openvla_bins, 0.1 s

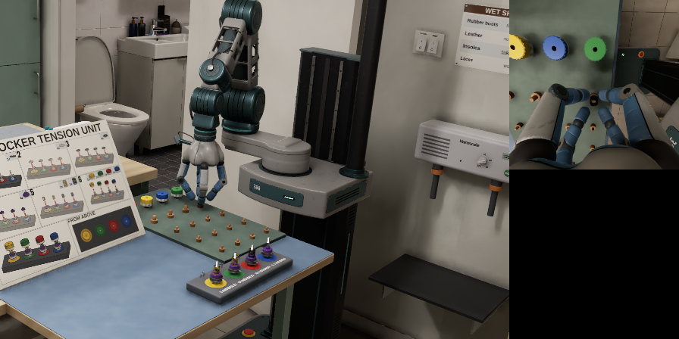R -147 69 1955, -9 95 31, 99 4 16, 29, tips 0 -24 157, 24 0 158, 0 24 157, -24 0 158. Base. Camera 722, 9 -95 -31

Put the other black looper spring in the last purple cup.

127 130 128 128 128 128 46 128 128 128 128 128 128 128 128 128 128 128 128 128 128 128
